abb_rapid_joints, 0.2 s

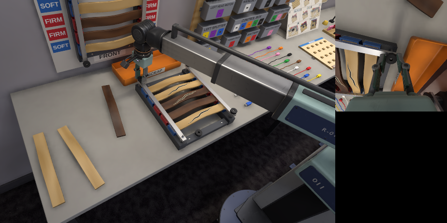R joints 69 86 189 189 0 -86 -86, 356 -779 846, 0 0 -100, 29 -96 0, 28. Torso joints 638. Base. Camera 726 -148 1517, -43 -47 -77, -84 53 14
MoveAbsJ [68.6,86.2,189.0,189.0,0.0,-86.1,-85.5], vmax, fine, tool0;
g_MoveTo 28.4;
Set_torso [638.2];
Set_base [0.0,0.0,0.0];

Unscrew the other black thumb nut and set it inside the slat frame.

MoveAbsJ [68.5,86.2,188.7,188.7,0.1,-86.2,-121.9], vmax, fine, tool0;
g_MoveTo 0.0;
Set_base [-0.1,0.0,0.0];
